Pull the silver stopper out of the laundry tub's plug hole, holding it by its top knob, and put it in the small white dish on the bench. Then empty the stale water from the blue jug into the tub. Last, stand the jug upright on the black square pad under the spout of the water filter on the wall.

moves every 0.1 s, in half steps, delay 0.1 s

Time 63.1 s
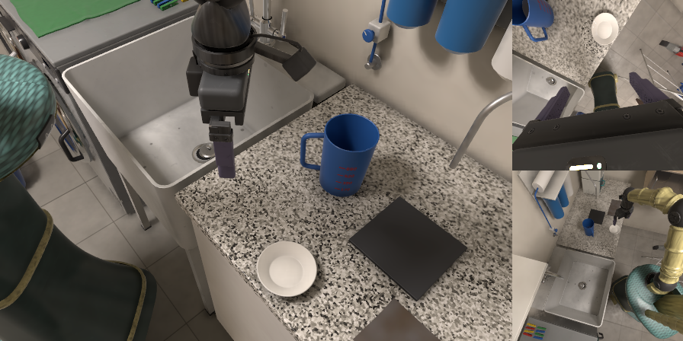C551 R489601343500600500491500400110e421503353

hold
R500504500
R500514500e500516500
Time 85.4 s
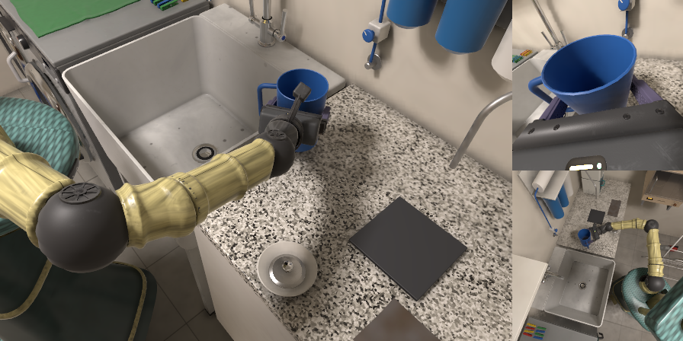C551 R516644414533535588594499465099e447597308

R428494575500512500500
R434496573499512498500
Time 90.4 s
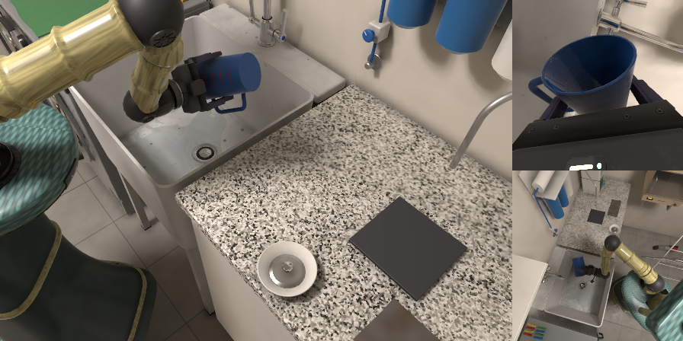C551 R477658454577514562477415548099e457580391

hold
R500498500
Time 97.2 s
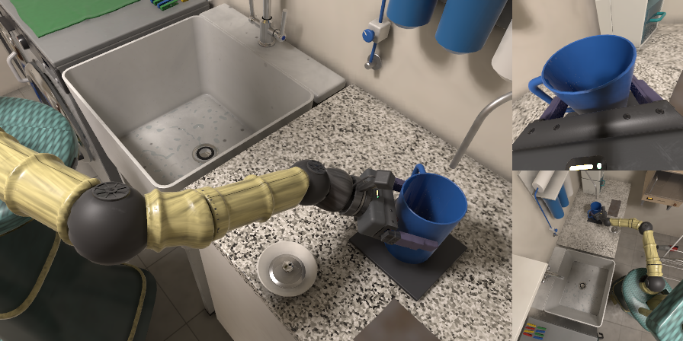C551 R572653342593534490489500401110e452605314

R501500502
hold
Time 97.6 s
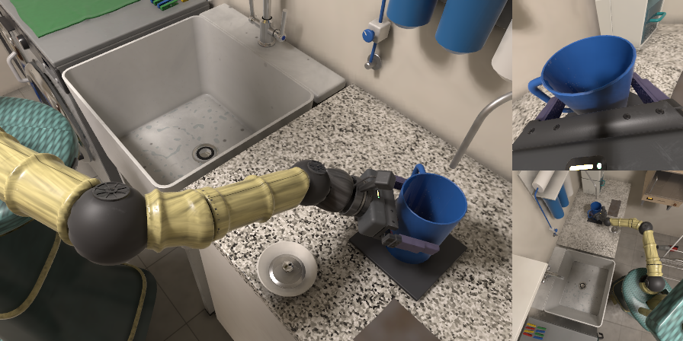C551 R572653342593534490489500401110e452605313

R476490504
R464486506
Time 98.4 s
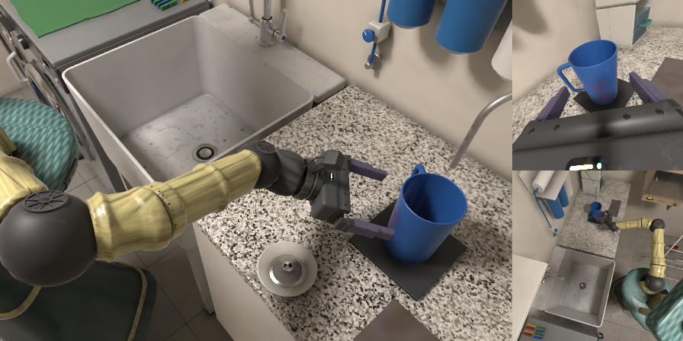C551 R548640345593534490489500401110e440591301

R448464507e471464482
R465476503
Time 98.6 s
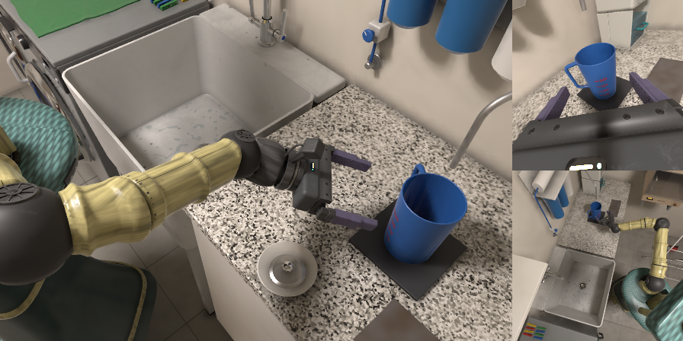C551 R542636346593534490489500401110e437586299

R482486502
R492496501
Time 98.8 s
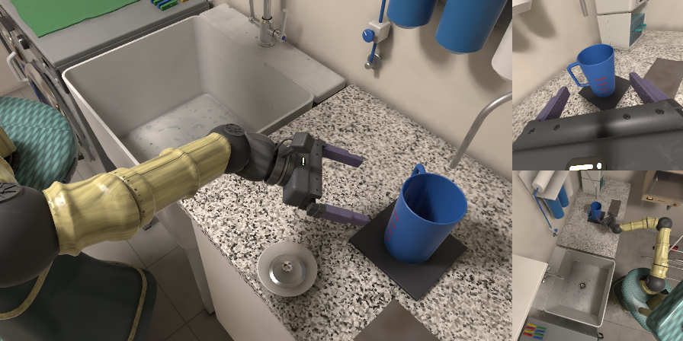C551 R539634346593534490489500401110e435585299

hold
hold
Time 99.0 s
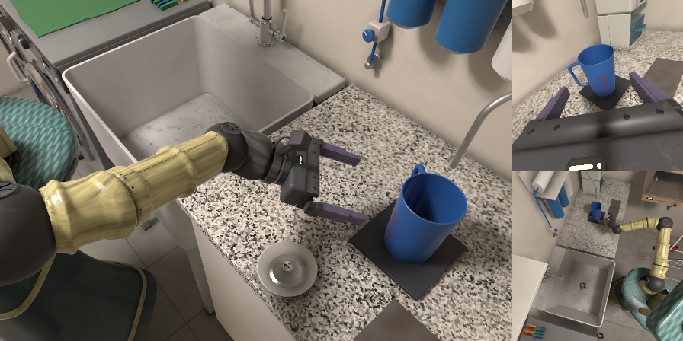C551 R539634346593534490489500401110e435584299

hold
R498498501
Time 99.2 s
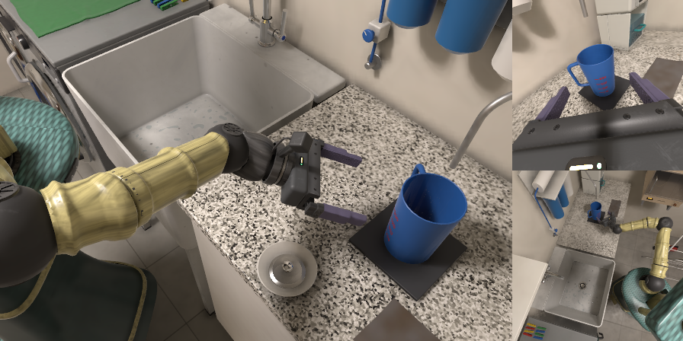C551 R539635346593534490489500401110e435585299

R496496501
hold
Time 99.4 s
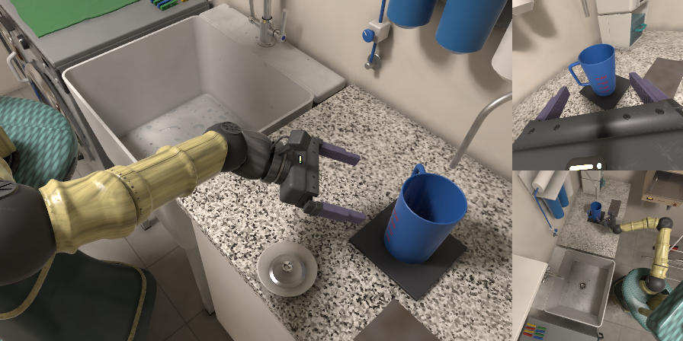C551 R539634346593534490489500401110e435584299

R501498497
hold
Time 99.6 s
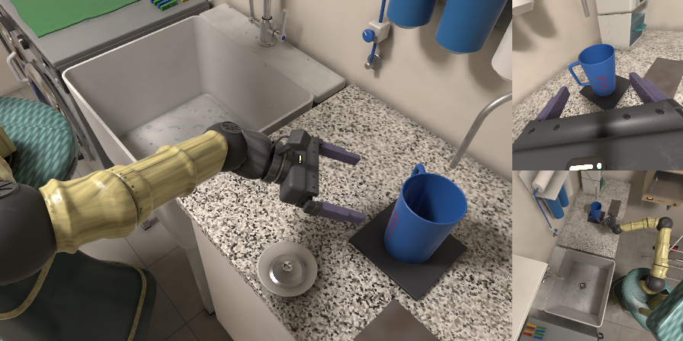C551 R539634346593534490489500401110e435584299

hold
hold
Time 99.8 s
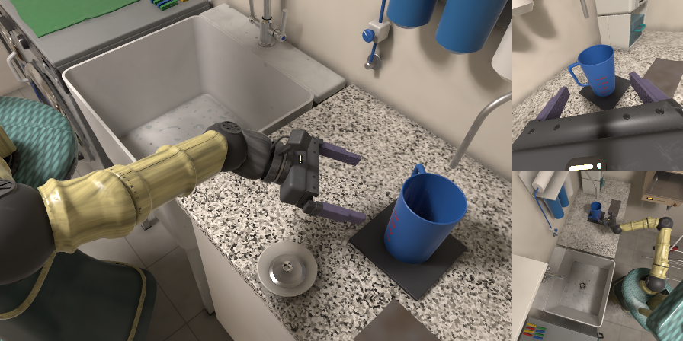C551 R539634346593534490489500401110e435584299

hold
hold
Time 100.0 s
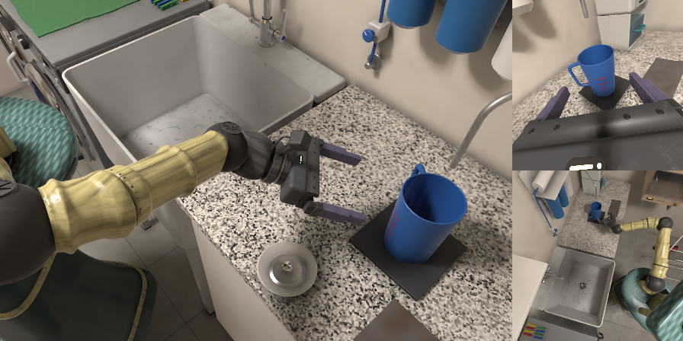C551 R539634346593534490489500401110e435584299

hold
hold
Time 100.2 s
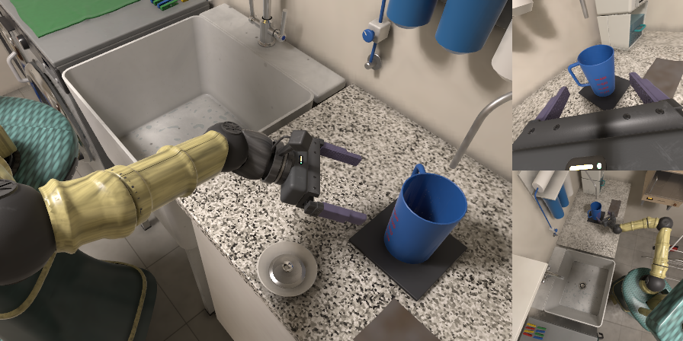C551 R539634346593534489489500401110e435584299

hold
hold
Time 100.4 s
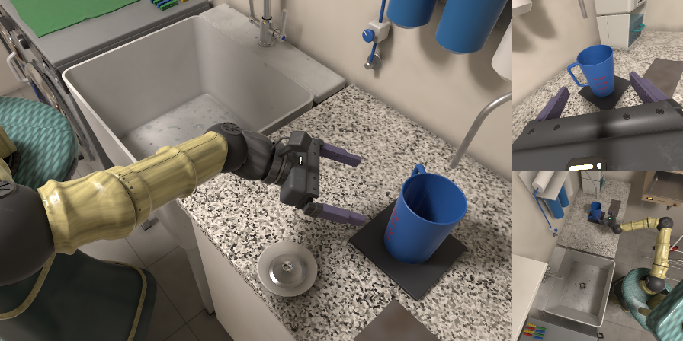C551 R539634345593534489489500401110e435584298

hold
R500500506
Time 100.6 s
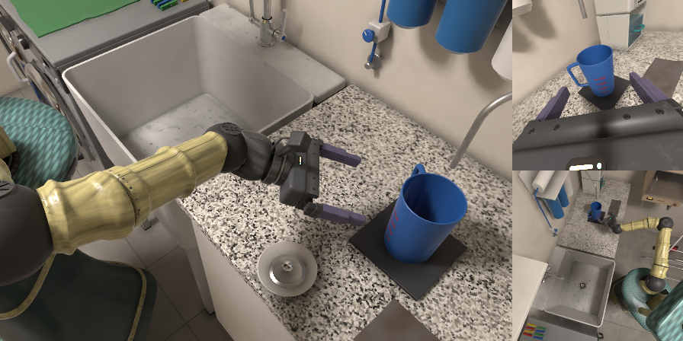C551 R539634345593534489489500401110e435584298

hold
hold
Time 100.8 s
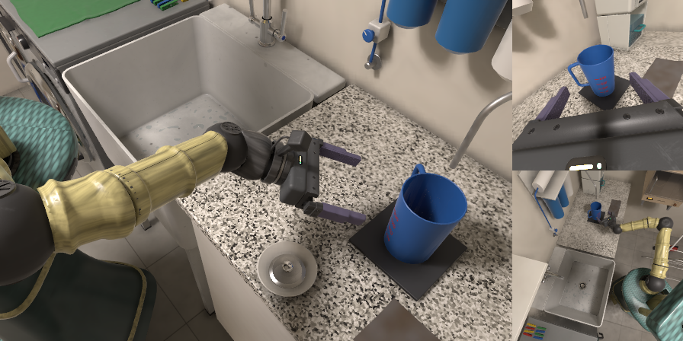C551 R539634346593534490489500401110e435584299

hold
hold
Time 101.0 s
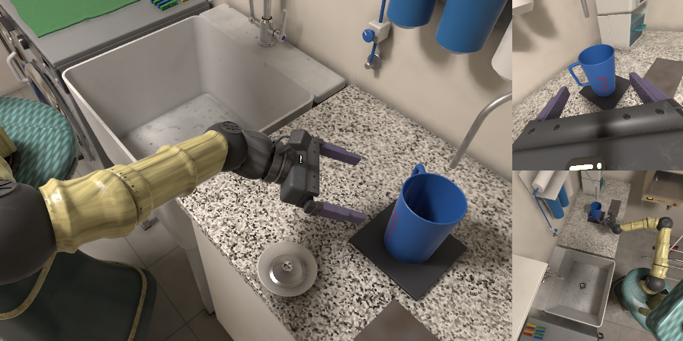C551 R539634346593534490489500401110e435584299

hold
hold
hold
hold
hold
hold
hold
R500500494
hold
hold
R500500500
hold
hold
hold
hold
R499498503
hold
R499500504
hold
R501500502
hold
hold
hold
hold
hold
hold
hold
hold
hold
hold
hold
R499500498
R500500494
hold
hold
hold
hold
hold
hold
R499498504
hold
hold
hold
hold
R501502502
R501500502
hold
hold
R500500500
hold
hold
hold
hold
hold
hold
hold
hold
hold
hold
hold
hold
hold
hold
hold
R497498497
hold
R501500502
hold
hold
R500500500
hold
hold
hold
R499498498
hold
hold
hold
R498498501
R501500497
R501500496
hold
hold
hold
hold
hold
hold
R499500504
hold
hold
R499498503
hold
hold
hold
hold
R499500496
hold
hold
R500498500
hold
hold
hold
hold
hold
hold
hold
hold
R501500497
hold
hold
hold
hold
hold
hold
hold
hold
hold
hold
hold
hold
hold
hold
R497498503
done
